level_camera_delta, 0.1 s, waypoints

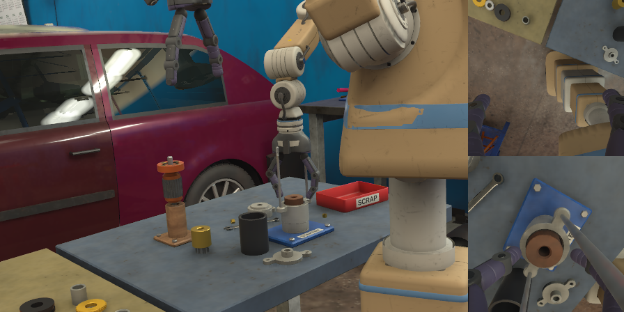R 117 364 1341, 1 100 0, 91 -1 -40, 57, tips 0 -37 146, 0 37 147. L -63 44 923, 0 100 0, 43 0 90, 126, tips 0 75 146, 0 -74 147. Base. Camera 470, -1 19 98, 100 7 0

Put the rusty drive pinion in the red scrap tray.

R500510500500500501501t500500501i500500500 L500500501 B500500499
